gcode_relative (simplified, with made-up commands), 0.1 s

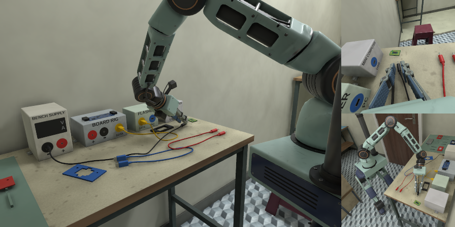R 564 101 35, 41 -69 -60, -86 -51 1, 20. Camera -280 525 340, 88 -39 -28, -42 -91 -4

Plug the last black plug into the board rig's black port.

G91 G1 X0.4 Y-0.5 Z-3.0
